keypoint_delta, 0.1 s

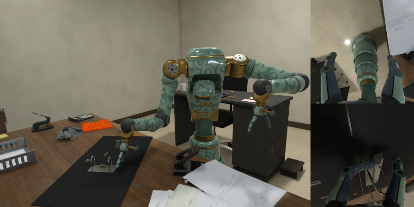R -177 474 877, -22 95 -22, -18 -26 -95, 31, tips 0 13 82, 0 55 94. L 412 327 841, 0 100 0, -96 0 -27, 83, tips 0 50 96, 0 -49 97. Camera 1241, -1 23 97, 100 6 0

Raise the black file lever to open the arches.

R498516495500498496502500504t500501499i500500500 L500500500500500500500500500
